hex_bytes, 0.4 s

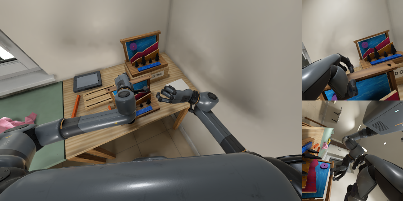R 51 421 331, -73 8 68, -64 -43 -64, 30, tips 17 15 108, 27 78 109, 6 44 75, -13 40 67. L -119 462 408, 9 83 55, 53 43 -73, 8, tips 17 -29 107, 25 -61 109, 6 -45 63, -14 -43 56. Base. Head -4 57. Camera 637, 0 84 54, 100 0 0

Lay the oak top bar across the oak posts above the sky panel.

800800800800800800B018008008008008008008008008008008008007FC81982856778E717FFF800800800800800800800800800800800800800800800800800
